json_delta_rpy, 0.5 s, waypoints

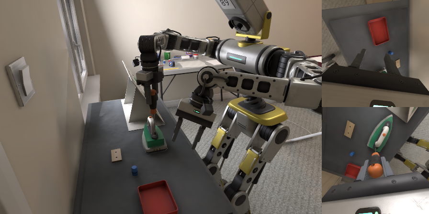R 516 4 246, 0 0 -100, -85 -53 0, 33. L 507 240 191, 41 2 -91, 74 -59 32, 54. Base. Camera 783 717 574, -35 -83 -43, -91 41 -4

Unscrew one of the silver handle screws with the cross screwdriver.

{"right": {"position": {"x": -0.7, "y": 0.9, "z": -0.3}, "rotation": {"roll": -0.1, "pitch": -0.1, "yaw": 52.4}, "grip": 0.00}, "left": {"position": {"x": -0.1, "y": 0.0, "z": 0.2}}}
